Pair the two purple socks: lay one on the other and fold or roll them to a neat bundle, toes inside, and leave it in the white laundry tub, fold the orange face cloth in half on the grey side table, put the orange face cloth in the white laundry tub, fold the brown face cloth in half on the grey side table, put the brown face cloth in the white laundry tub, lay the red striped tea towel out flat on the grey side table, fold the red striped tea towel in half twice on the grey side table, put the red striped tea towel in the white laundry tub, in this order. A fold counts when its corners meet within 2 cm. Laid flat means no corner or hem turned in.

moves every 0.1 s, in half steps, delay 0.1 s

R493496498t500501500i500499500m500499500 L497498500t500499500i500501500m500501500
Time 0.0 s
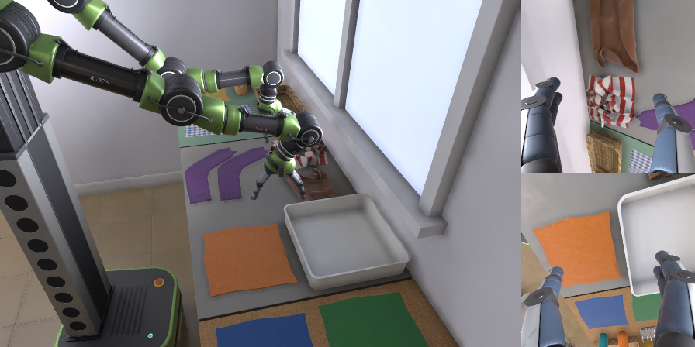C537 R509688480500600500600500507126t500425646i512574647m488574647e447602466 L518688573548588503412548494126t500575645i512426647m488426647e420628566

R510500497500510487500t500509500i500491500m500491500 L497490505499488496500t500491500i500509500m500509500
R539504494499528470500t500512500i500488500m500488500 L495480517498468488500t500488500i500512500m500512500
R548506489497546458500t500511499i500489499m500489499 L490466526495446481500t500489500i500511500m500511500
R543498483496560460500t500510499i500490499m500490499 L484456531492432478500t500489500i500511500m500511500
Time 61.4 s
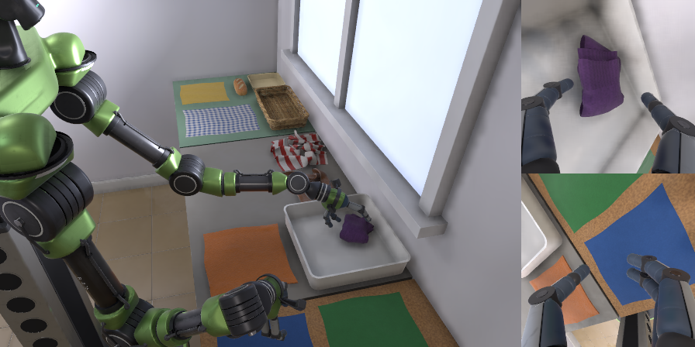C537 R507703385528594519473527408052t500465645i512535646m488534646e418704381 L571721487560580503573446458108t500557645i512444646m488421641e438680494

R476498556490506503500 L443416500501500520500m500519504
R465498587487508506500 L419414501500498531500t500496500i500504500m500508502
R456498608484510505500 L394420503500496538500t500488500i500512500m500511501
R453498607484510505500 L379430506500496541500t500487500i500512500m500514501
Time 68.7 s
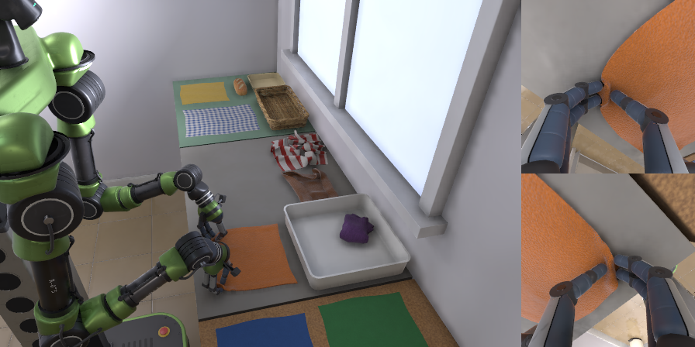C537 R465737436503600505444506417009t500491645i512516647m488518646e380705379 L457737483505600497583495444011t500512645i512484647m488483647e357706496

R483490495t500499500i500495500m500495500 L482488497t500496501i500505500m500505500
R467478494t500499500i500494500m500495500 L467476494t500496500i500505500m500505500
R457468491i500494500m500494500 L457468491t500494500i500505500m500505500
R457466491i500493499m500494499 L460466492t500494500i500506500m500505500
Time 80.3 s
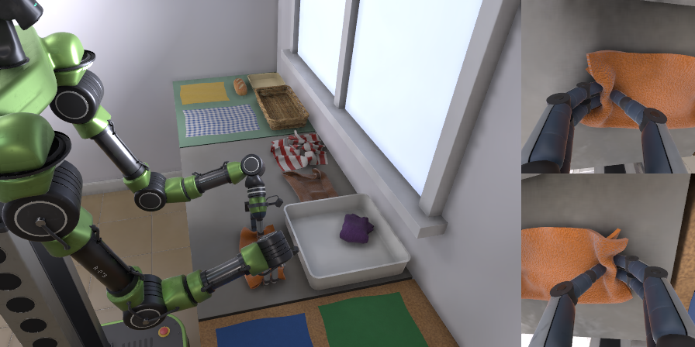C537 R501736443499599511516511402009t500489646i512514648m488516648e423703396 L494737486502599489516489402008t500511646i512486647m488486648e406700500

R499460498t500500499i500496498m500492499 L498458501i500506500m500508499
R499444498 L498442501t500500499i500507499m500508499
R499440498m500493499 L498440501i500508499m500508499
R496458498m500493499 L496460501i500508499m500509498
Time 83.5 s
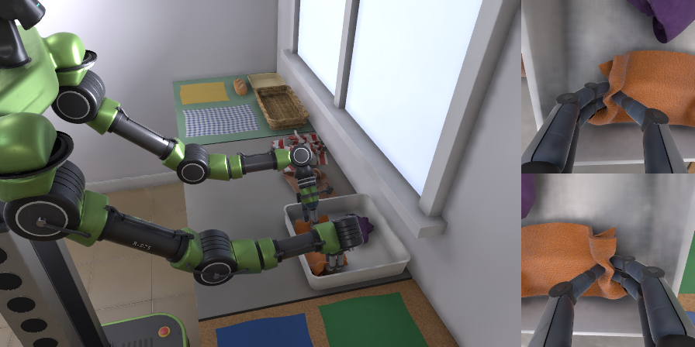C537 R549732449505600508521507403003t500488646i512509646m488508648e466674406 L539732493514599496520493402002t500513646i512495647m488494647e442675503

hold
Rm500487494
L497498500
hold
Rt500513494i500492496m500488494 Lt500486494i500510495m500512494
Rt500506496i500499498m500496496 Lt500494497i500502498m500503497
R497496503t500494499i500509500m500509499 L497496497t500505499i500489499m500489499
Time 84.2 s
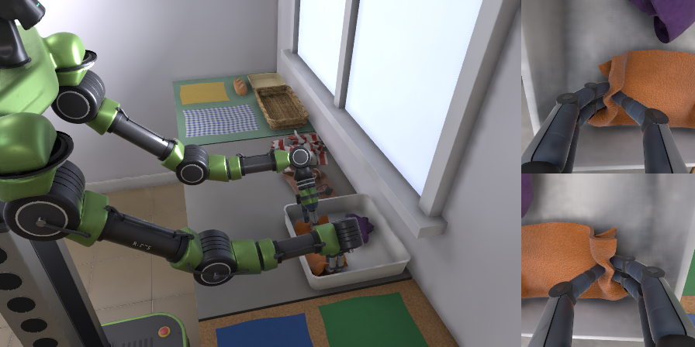C537 R549732449505600508521507403004t500488646i512509646m488508648e466674406 L539732493515599496520493402002t500513646i512495647m488494647e441676503

Rt500487500i500514500m500515499 Lt500511500i500482500m500483500
R497494503t500487501i500514501m500516500 L497494497t500512501i500482500m500483500
R497490503i500508501m500510500 L497490497i500489500
R496480501499500498500t500497500m500504500 L497478497502500499500t500503500i500496500m500496500
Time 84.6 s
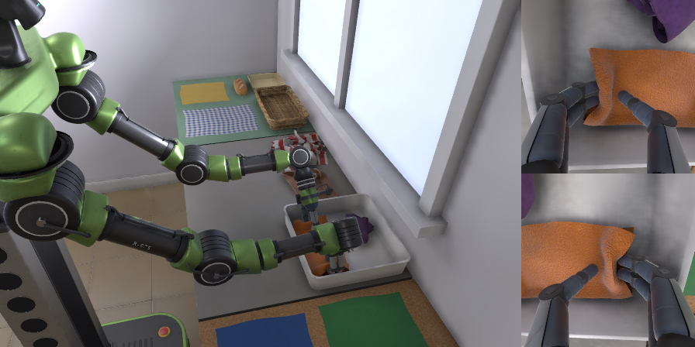C537 R549732449505600508521507403029t500476645i512523646m488523646e465674406 L539732493515599496520493402029t500524646i512477647m488478647e441676503

R493458501496500498500 L493458498504498499500
R490438498493500498500 L492438499507498499500i500501500
R487418497493500498500 L487418500507498499500
R482410494492502496500t500494500i500506500m500506500 L481410502507498499500t500506500i500495500m500494500
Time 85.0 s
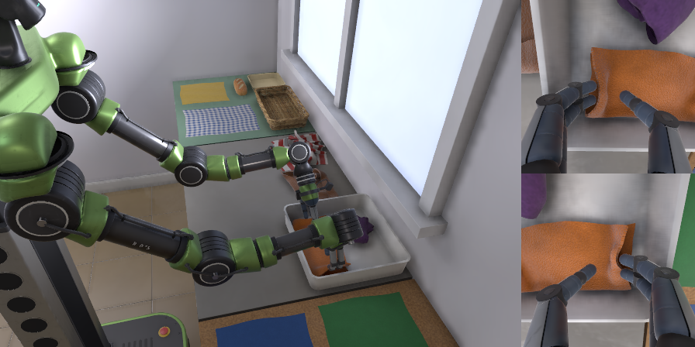C537 R548725449506600506521505402033t500474645i512524647m488524646e465675406 L539725493515599499521496402033t500525646i512476647m488476647e440677502

R467414488493506495500 L464414509509496498500i500494500
R446428482493510495500 L438428519507494497500t500505500
R418448472497516493500 L406448530507490492500i500497500
R396460464498522491500 L378462540505488491500
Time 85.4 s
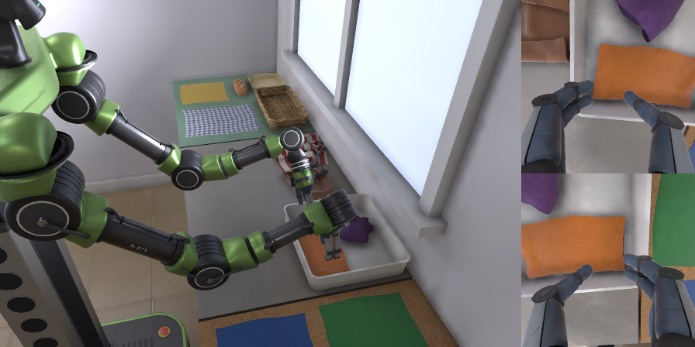C537 R543712447509600502518500402044t500469645i512530647m488530647e461679406 L532712495517598504523500403044t500531646i512470647m488470647e437680502

R382470459500524490500 L362472545504486489500
R378472457501526489500 L356474548504486489500
R378476457501526489500 L359476548504486489500
R386478461501524492500 L368478543504488492500
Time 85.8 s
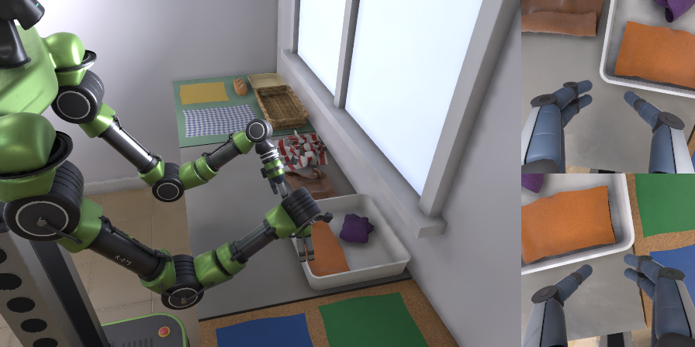C537 R524706440516599500504500400045t500469645i512530647m488530647e445692402 L510706502524597508531500405045t500531646i512470647m488470647e420693503

R408482469499520493500 L392482536502490493500
R434488479499514496500 L422488525502492496500
R464494488 L457494514
hold
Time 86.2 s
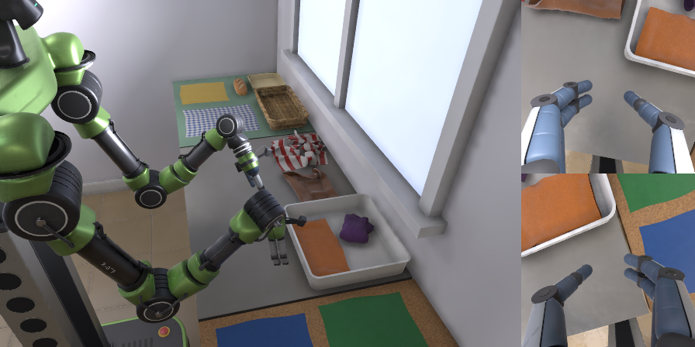C537 R509703435521598499493500400045t500469645i512530647m488530647e431700398 L493703508528596510536500407045t500531646i512470647m488470647e404701503

hold
hold
R497498500
hold
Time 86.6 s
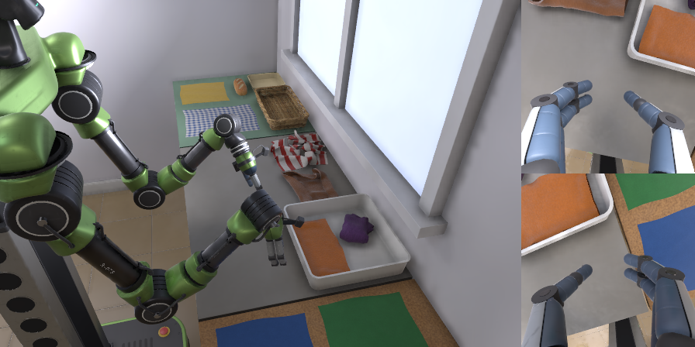C537 R509704435521598498492500400045t500469645i512530647m488530647e429700398 L492703508527596511537500407045t500531646i512470647m488470647e403701503

B500505500
B500517500
B500532500
B499546499
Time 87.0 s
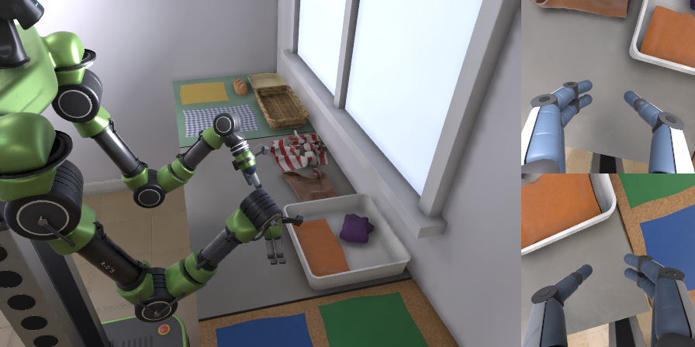C537 R508704438520598499493501400045t500469645i512530647m488530647e429700401 L491703511527596511537501407045t500531646i512470647m488470647e402701505

B499555499
B499561500
B499562500
B499558499
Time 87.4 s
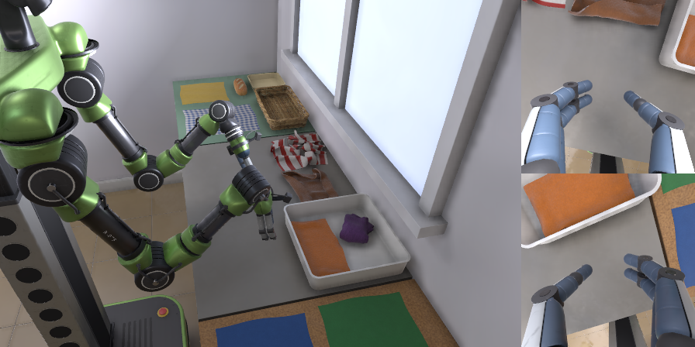C537 R502703462521598498493500400045t500469645i512530647m488530647e424700421 L485703535527596511537500407045t500531646i512470647m488470647e397701526

B499550499
B500538500
B500524500
hold
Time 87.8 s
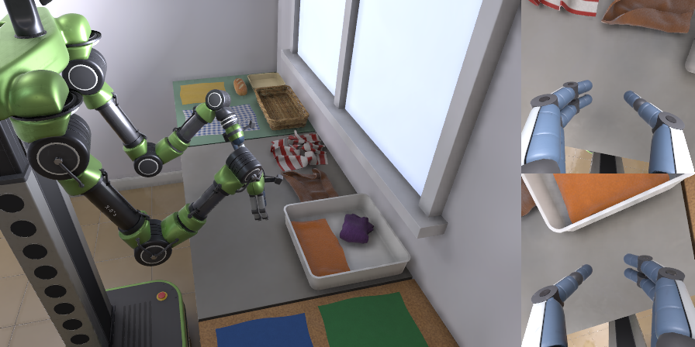C537 R497703481521598498492499400045t500469645i512530647m488530647e418700442 L481703554527596510536500407045t500531646i512470647m488470647e392701547

hold
hold
hold
hold
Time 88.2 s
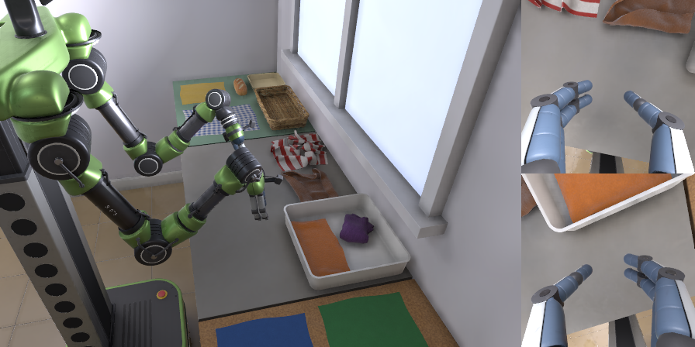C537 R497704480520598498492500400045t500469645i512530647m488530647e418700444 L481703553527596511536500407045t500531646i512470647m488470647e392701549

hold
hold
hold
hold
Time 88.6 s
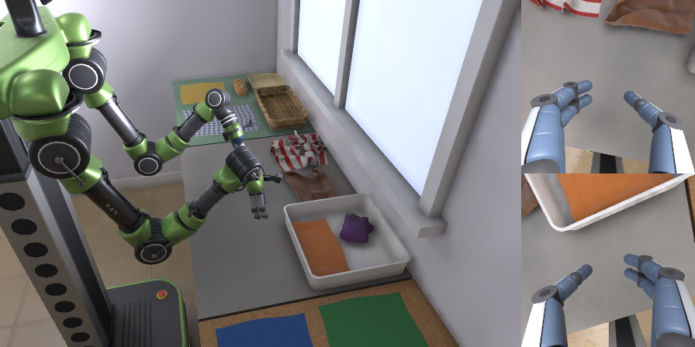C537 R497703481520598498492500400045t500469645i512530647m488530647e418700444 L481703554527596511536500407045t500531646i512470647m488470647e392701549

R485500484500504500500t500496500i500504500m500504500 L549504491502494496500t500494500i500506500m500506500
R470502473500506500500 L601512485502488493500t500490500i500510500
R460504460500508500500 L643518479505484491500t500495500i500505500m500506500
R458506457500510500500 L653518476507482489500t500495500i500505500m500506500
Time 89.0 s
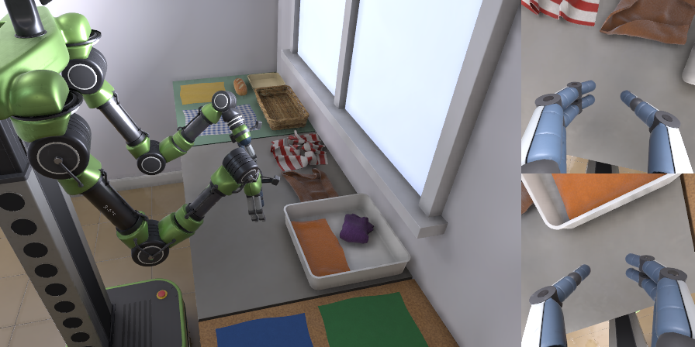C537 R494704478521598498490500400051t500465645i512533647m488533646e416701443 L491705553528595512540500408033t500525646i512476647m488474647e395700549

R458506457500510500500 L656518476507482489500t500497499i500502499m500503499
R458506457500510500500 L655518475506482488500t500493498i500505499m500505499
R457504460500510500500 L653520476506482488500t500498500i500502500m500502500
R461504462500508500500 L648524476506482488500t500496499i500504499m500505499
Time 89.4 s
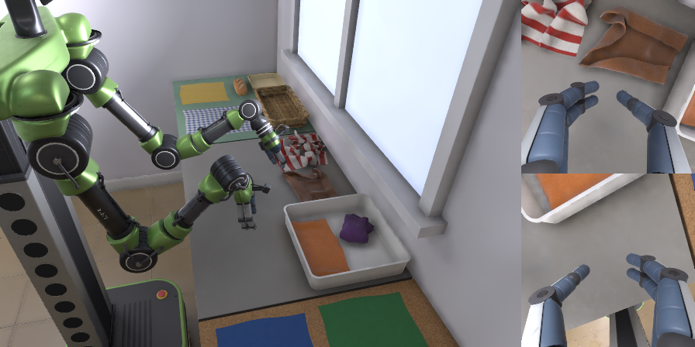C537 R488705471520598497485500401052t500465645i512534647m488534646e409704440 L517708549531593519549501413023t500519644i512480646m488480646e410693547

R466504468500508500500 L633534480504486489500t500502501i500500501m500500501
R475504476 L617546482502490490500
R484500487 L594556486
R492500493 L574560489m500499500
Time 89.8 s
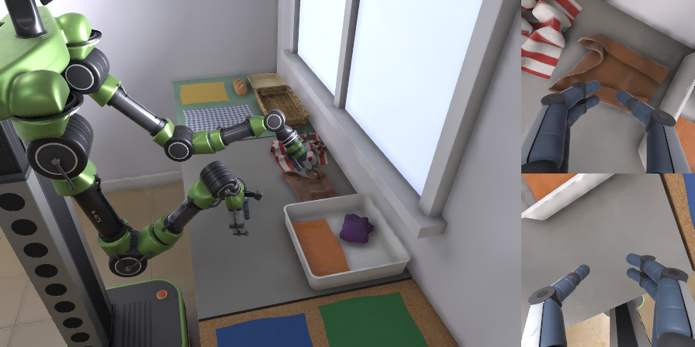C537 R483706466520598496481500402052t500465645i512534647m488534646e402705437 L539715546534591524556501417023t500520645i512480647m488480647e424682544

R496498498 L551552492
L533540496
L517522499
hold
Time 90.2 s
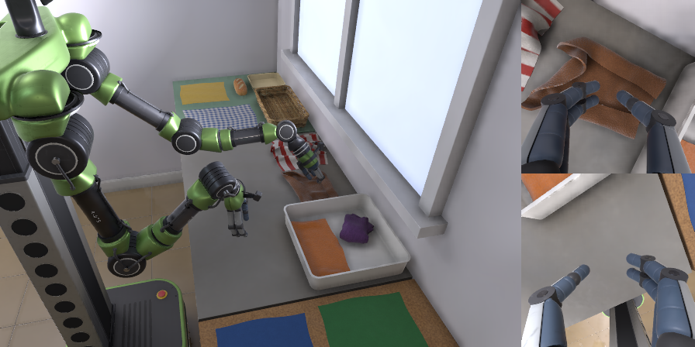C537 R482706465520598496480500402052t500465645i512534647m488534646e401705437 L548723545534591524557500418024t500521645i512480647m488480647e432674544

hold
hold
hold
L497514500
L497530500
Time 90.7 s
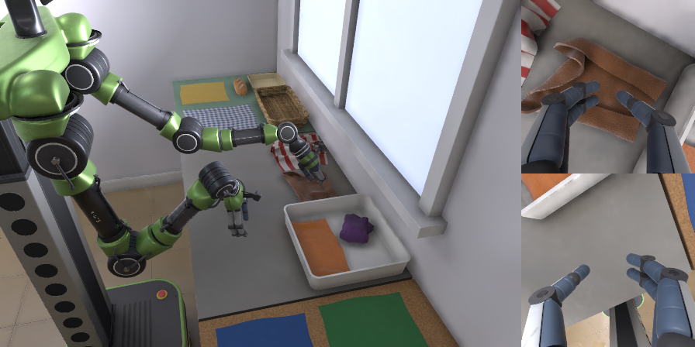C537 R482706465520598496481500402052t500465645i512534647m488534646e401705437 L549724545535591524557500417024t500521645i512480647m488480647e433673544

L497542500
L497544500
L497542500
L492536499
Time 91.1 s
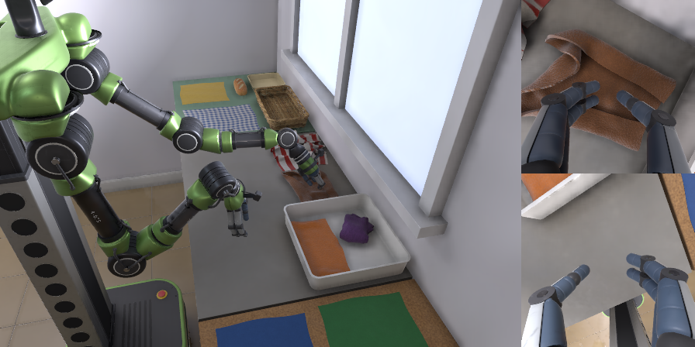C537 R482706465520598496481500402052t500465645i512534647m488534646e401705437 L549731545535591524557500418024t500521645i512480647m488480647e433673544

L478524495
L460514492
L435504486
L415500481
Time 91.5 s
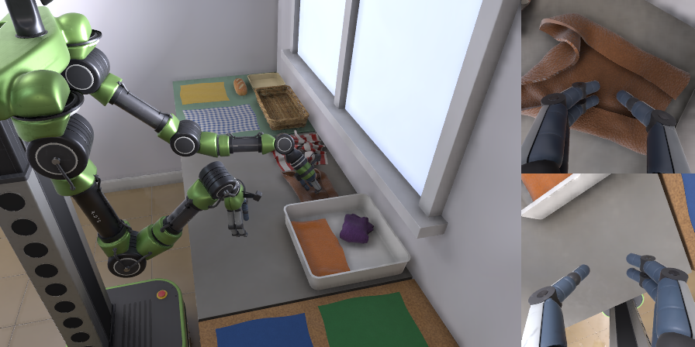C537 R482706465520598496481500402052t500465645i512534647m488534646e401705437 L545735544535591524557500418024t500521645i512480647m488480647e430676543

L401500480
L397500478
L397500478
L399500477
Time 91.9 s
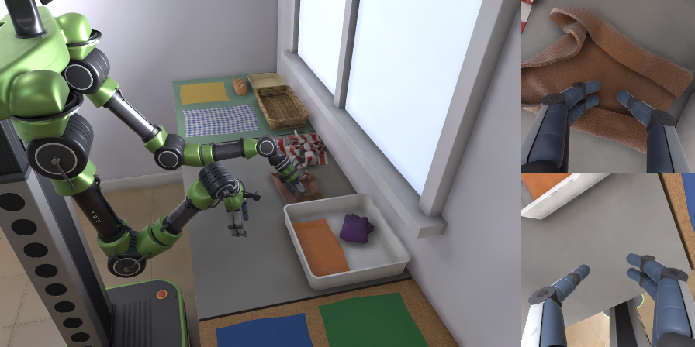C537 R482706465520598496481500402052t500465645i512534647m488534646e401705437 L530735540535590524556500417024t500521645i512480647m488480647e416689542

L400500478
L400500478
L400500478
L397500478
